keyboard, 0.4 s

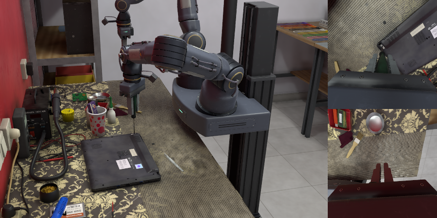R -186 514 1837, 0 100 0, -24 0 97, 8. L -113 619 1377, 0 100 0, -47 0 -88, 26. Base. Camera 747, 0 41 91, 100 -1 0

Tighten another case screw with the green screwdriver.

L> d1 e7 x26
